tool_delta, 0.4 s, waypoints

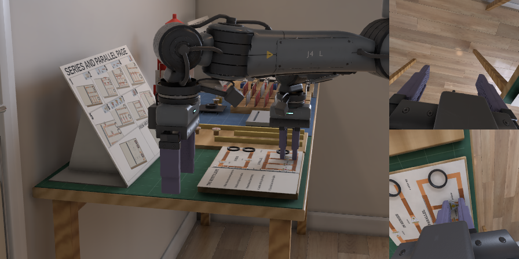R 232 430 1426, 0 100 0, 98 0 -22, 18. L -25 319 935, 0 100 0, 20 0 98, 94. Base. Camera 466, 0 25 97, 100 0 0

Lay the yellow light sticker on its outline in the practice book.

R500500502500500499506 L500500500 B500500500
